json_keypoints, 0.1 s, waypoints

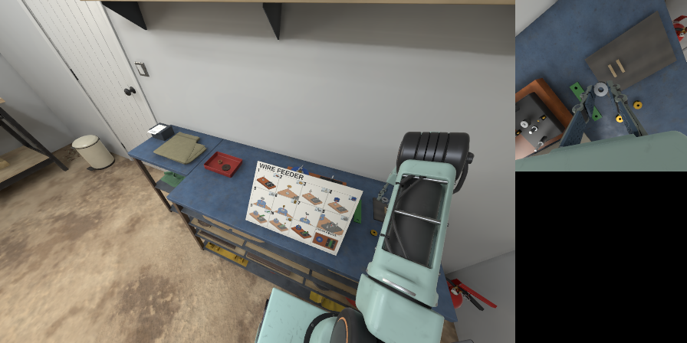R 656 -213 884, 10 -4 -99, -31 -95 0, 29. Base. Camera -5 166 1543, 65 26 -71, 37 -93 0
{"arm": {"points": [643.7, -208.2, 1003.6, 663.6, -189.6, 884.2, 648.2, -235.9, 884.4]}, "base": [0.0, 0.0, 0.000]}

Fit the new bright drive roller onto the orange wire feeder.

{"arm": {"points": [642.6, -109.2, 1023.2, 656.0, -101.4, 903.8, 652.0, -121.0, 903.7]}, "base": [0.0, -0.3, 0.001]}
